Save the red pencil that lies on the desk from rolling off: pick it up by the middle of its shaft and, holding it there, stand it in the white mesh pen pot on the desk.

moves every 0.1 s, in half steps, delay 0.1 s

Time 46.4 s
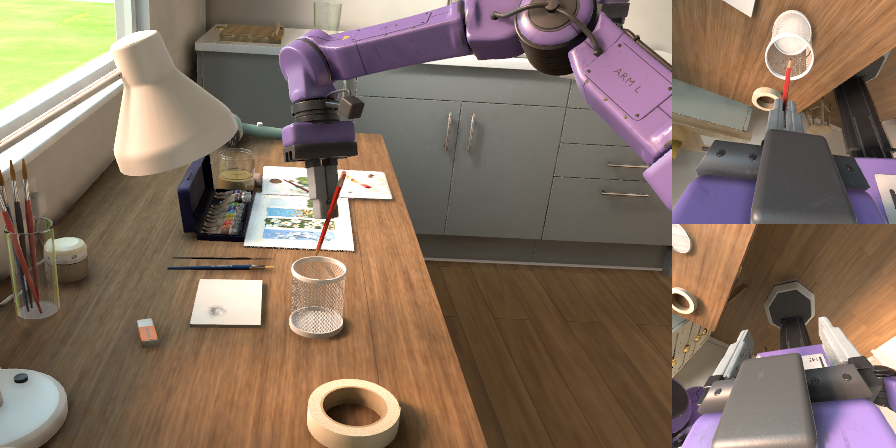C522 R592538508500600500569500573094e665499546 L500589479515592464592500538006e565518466

L497582507
L497592509
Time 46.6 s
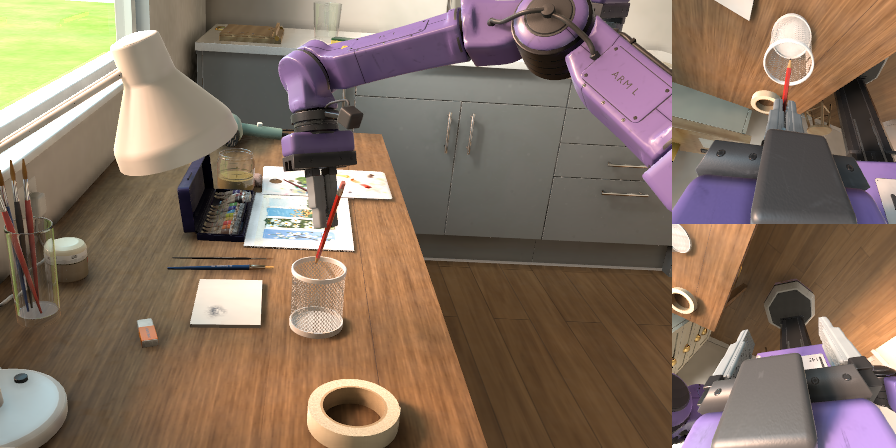C522 R592538508500600500569500573094e665499546 L499594479515592464592500538006e565520466

L496592509e487552519
L497582509
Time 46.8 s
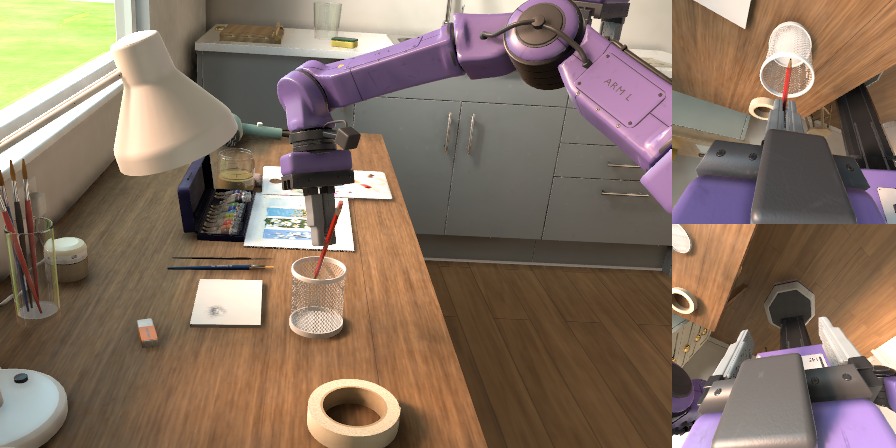C522 R592538508500600500569500573094e665499546 L499602480515592464592500538006e563523467

L497568507
L499548504
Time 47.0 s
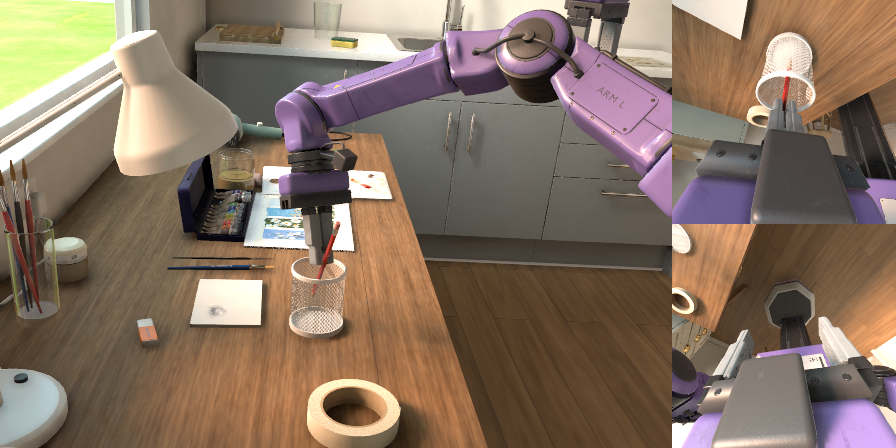C522 R592538508500600500569500573094e665499546 L499609481515592464592500539006e562528469

L498532502
L500518502
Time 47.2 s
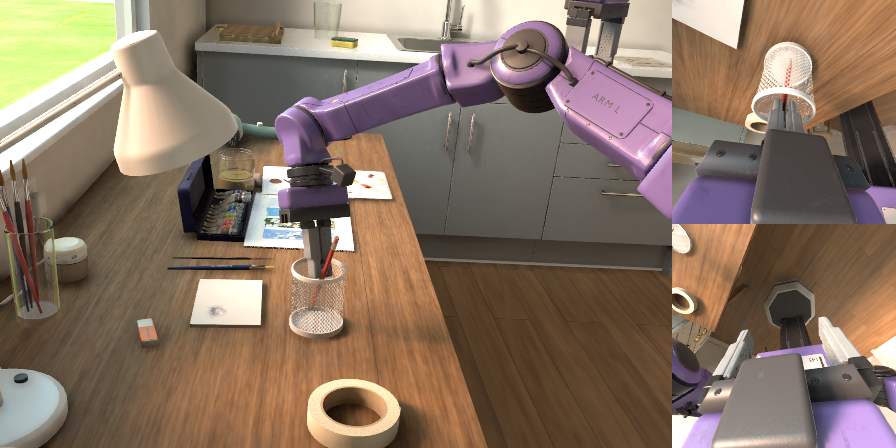C522 R592538508500600500569500573094e665499546 L499614481515592464592500538006e561531469

hold
hold
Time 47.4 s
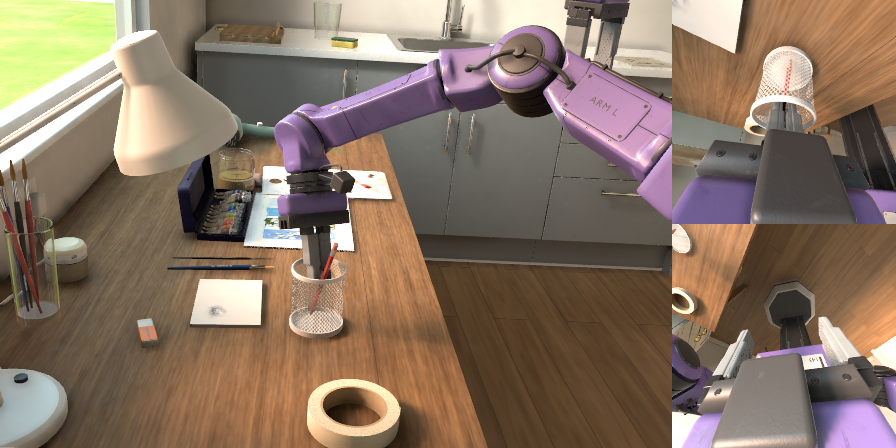C522 R592538508500600500569500573094e665499546 L499616481515592464592500538006e561532470

hold
L500500500500500500510
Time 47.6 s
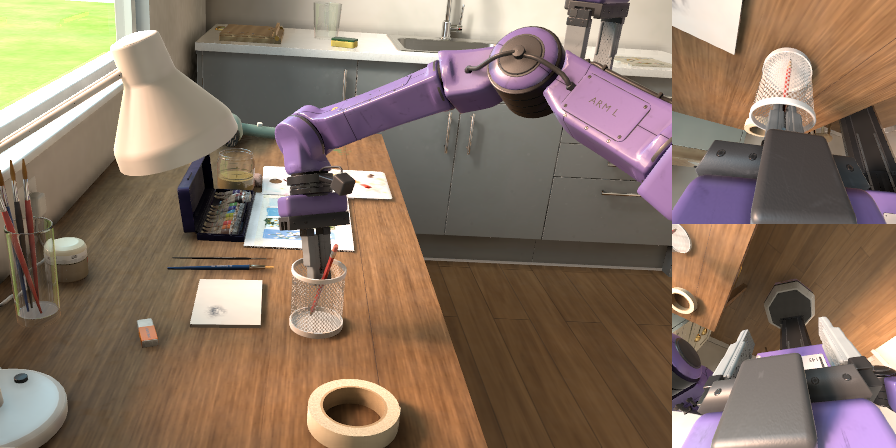C522 R592538508500600500569500573094e665499546 L499616481515592464592500538006e561532470

L500500500500500500509
hold
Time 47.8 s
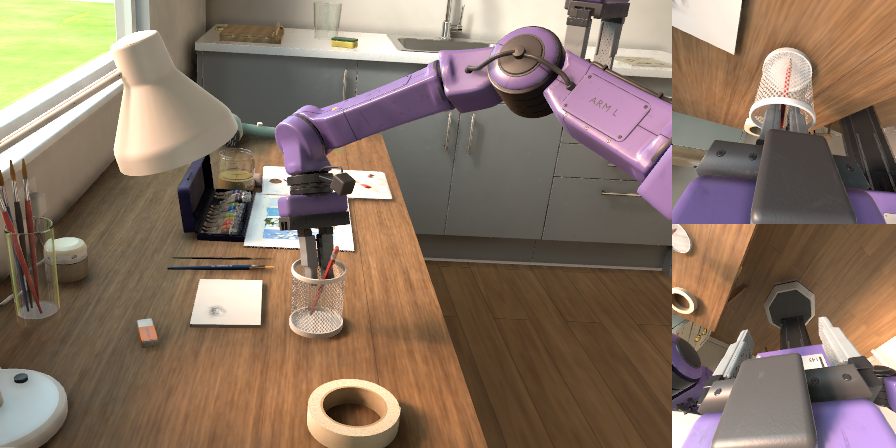C522 R592538508500600500569500573094e665499546 L499616481515592464592500538016e561532470

hold
L500496500
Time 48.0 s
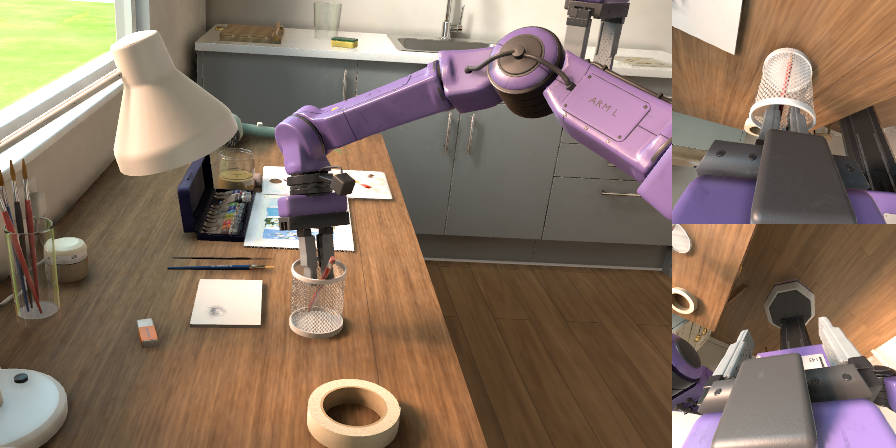C522 R592538508500600500569500573094e665499546 L499616481515592464592500538015e561532470

L498484502
L497466507
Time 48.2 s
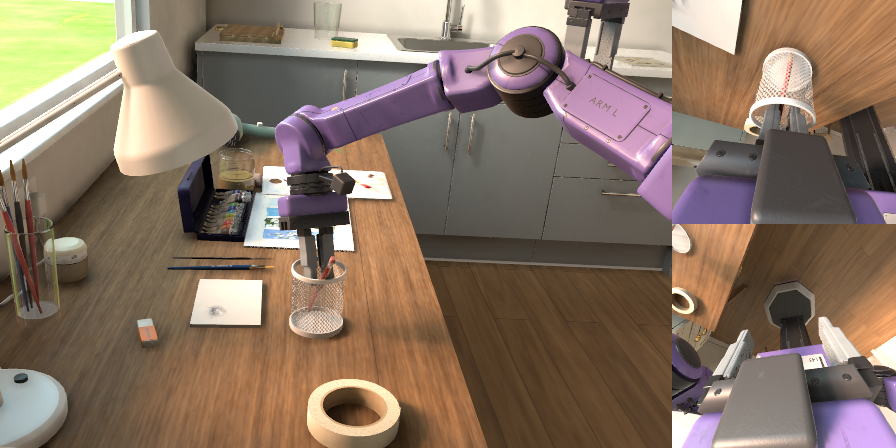C522 R592538508500600500569500573094e665499546 L499616481515592464592500538015e561532470

L496434513
L493404518500500500507
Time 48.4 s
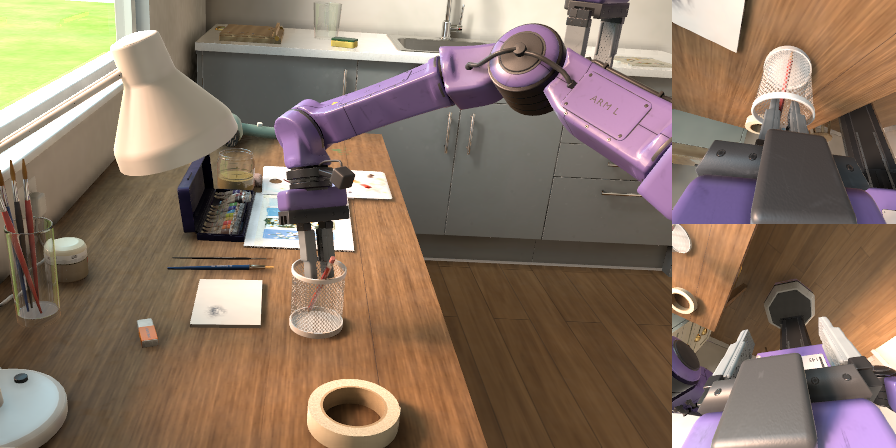C522 R592538508500600500569500573094e665499546 L498613482515592464592500538015e561531469

L492382522
L492376522500500500525
